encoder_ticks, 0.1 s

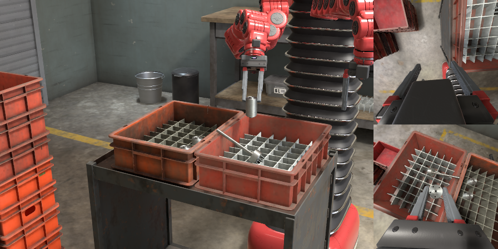R joints -29 12 31 27 -123 34 23, 682 -23 1013, 56 18 -81, 32 -95 0, 35. L joints -37 33 33 3 -10 -35 -32, 646 301 1017, 0 0 -100, 0 -100 0, 80. Torso joints 717. Camera 2069 532 1493, -81 -46 -36, -49 87 -2
1714,2188,2402,2352,649,2429,2307,35,1629,2429,2426,2077,1937,1653,1686,80,717

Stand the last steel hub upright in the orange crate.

1824,2182,2400,2367,683,2430,2318,20,1628,2429,2427,2077,1936,1653,1686,80,716
